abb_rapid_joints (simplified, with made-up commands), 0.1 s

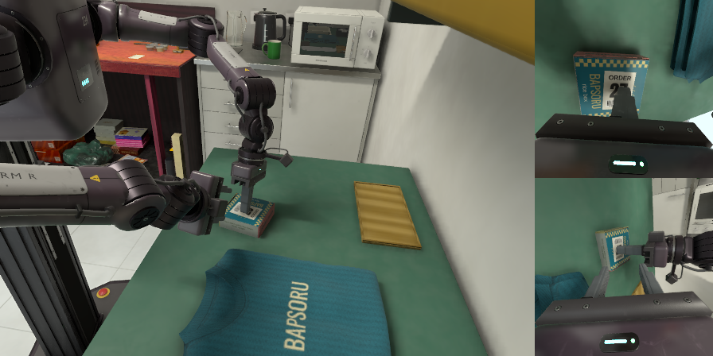R joints 83 91 -116 130 -16 9 -33, 400 -170 139, 40 72 -57, 28 50 82, 50. L joints 83 8 -103 76 -64 9 130, 457 -72 50, -13 -25 -96, -47 -84 28, 0. Torso joints 742. Base. Camera 403 -744 568, 13 83 -53, 99 -13 4
T_ROB_R: MoveAbsJ [83.4,91.4,-116.2,130.0,-16.0,8.7,-32.5], v10, fine, tool0;
T_ROB_R: g_MoveTo 49.7;
T_ROB_L: MoveAbsJ [83.0,7.7,-103.2,76.1,-63.9,8.9,130.1], v10, fine, tool0;
T_ROB_L: g_MoveTo 0.0;
Set_torso [742.4];
Set_base [0.0,0.0,0.0];

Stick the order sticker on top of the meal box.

T_ROB_R: MoveAbsJ [83.4,91.3,-116.2,129.9,-16.0,8.8,-32.5], v10, fine, tool0;
T_ROB_L: MoveAbsJ [82.8,7.6,-103.5,75.7,-63.9,9.0,129.9], v30, fine, tool0;
Set_base [-0.1,-0.1,0.0];
